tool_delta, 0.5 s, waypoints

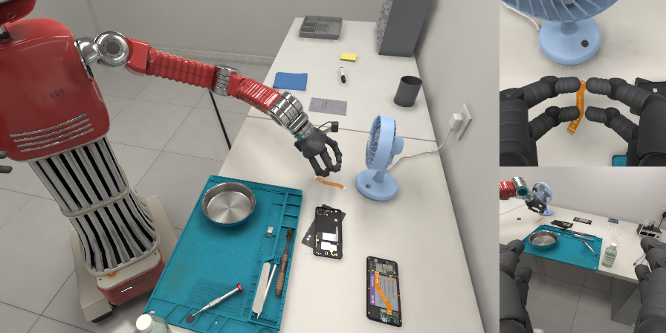R -515 391 376, 97 22 -6, -3 -15 -99, 126, tips 18 -74 147, 18 74 147, -18 74 147, -18 -74 147. L 233 627 642, 64 74 -18, -27 0 -96, 4, tips 18 10 130, 18 -10 131, -18 -11 131, -18 11 131. Camera 701, -2 69 72, 100 3 0

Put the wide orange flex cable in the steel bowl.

R500500500500500500500 L494490524500500500521t500511501i500489500m500489500r500510500
